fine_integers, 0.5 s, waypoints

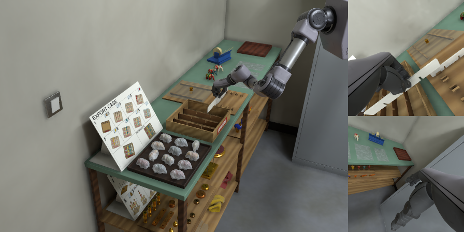R 507 -299 345, 0 0 -100, 100 0 0, 96, tips 15 -12 123, 26 105 124, 5 106 125, -16 106 122, -40 102 103. L 349 525 135, 10 10 -99, -68 -72 -14, 0, tips 15 -40 124, 21 -52 126, 5 -52 124, -12 -42 56, -28 -40 51. Base. Camera -1355 1194 1081, 83 -20 -51, -23 -97 0
50715,-29879,34516,-22197,-22207,-31,9600,1501,-1203,12307,2592,10542,12444,500,10633,12532,-1610,10618,12174,-3972,10202,10319,34878,52496,13501,-27970,11170,-815,0,1453,-3996,12372,2086,-5239,12591,500,-5184,12448,-1173,-4235,5582,-2773,-4007,5068,0,0,0

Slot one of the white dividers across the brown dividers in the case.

50729,-29861,34505,-22212,-22213,1,9600,1499,-1201,12307,2592,10539,12445,500,10631,12533,-1610,10615,12175,-3972,10200,10320,28035,59963,11776,-28033,11215,-812,4,2182,-8143,9823,1883,-2708,11288,500,-3312,11256,-1162,-4239,5573,-2732,-3933,5126,-10,48,4
